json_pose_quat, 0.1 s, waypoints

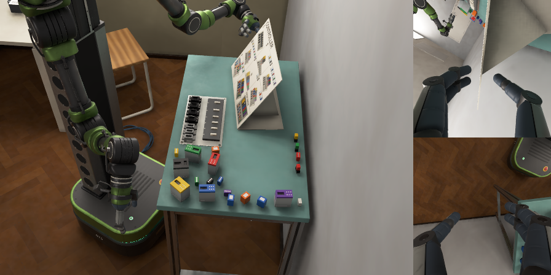R 500 -444 154, 0 0 -100, -42 91 0, 79, tips 0 -49 146, 12 48 147, -12 48 147. L 361 612 161, 56 -83 5, 73 47 -50, 39, tips 0 29 145, 12 -27 147, -12 -27 147. Base. Camera 1104 -943 1303, -37 58 -73, 84 54 1
{"right": {"position": [0.500, -0.444, 0.154], "rotation": [0.000, -0.217, 0.976, 0.000], "gripper": 0.079, "thumb": [0.000, -0.049, 0.146], "index": [0.012, 0.048, 0.147], "middle": [-0.012, 0.048, 0.147]}, "left": {"position": [0.361, 0.612, 0.161], "rotation": [0.529, 0.152, 0.673, -0.494], "gripper": 0.039, "thumb": [0.000, 0.029, 0.145], "index": [0.012, -0.027, 0.147], "middle": [-0.012, -0.027, 0.147]}, "base": [0.000, 0.000, 0.000]}

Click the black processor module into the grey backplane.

{"right": {"gripper": 0.080, "thumb": [0.000, -0.050, 0.146]}, "left": {"position": [0.354, 0.622, 0.161], "rotation": [0.528, 0.156, 0.676, -0.491], "gripper": 0.040, "thumb": [0.000, 0.029, 0.146], "index": [0.012, -0.027, 0.146], "middle": [-0.012, -0.027, 0.146]}}
